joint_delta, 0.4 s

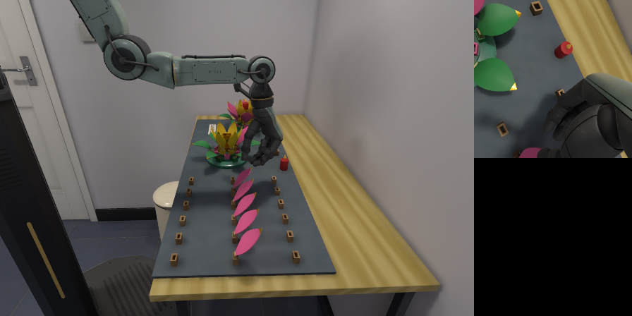R joints 35 15 76 -5 -86 -23, 449 -279 119, -57 3 -82, 80 -23 -56, 21, tips 20 36 149, 31 76 150, 8 76 150, -13 48 80. Torso joints 840. Base. Camera -52 -815 509, 56 68 -47, 77 -64 0

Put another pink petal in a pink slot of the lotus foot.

R550520426494519650499t500500500i500500500m500501500r500500500 B500500500
